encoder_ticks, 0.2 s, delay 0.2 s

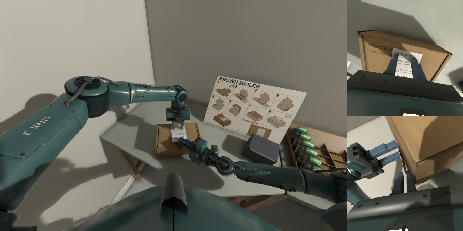R joints 39 49 -86 113 -63 -22 -148, 433 -36 96, 65 74 -17, -23 -1 -97, 9. L joints 90 0 -112 61 101 -71 62, 523 -22 93, 0 -1 -100, 5 -100 1, 35. Torso joints 428. Base. Head 0 43. Camera 111 0 561, 73 0 -68, 0 -100 0
2486,2606,1074,3333,1327,1794,364,9,3070,2053,777,2745,3195,1244,2750,35,428,0,0,2048,2047,2537

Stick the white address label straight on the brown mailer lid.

2477,2620,1076,3347,1315,1792,371,11,3064,2054,776,2742,3194,1250,2746,35,427,0,0,2048,2047,2537
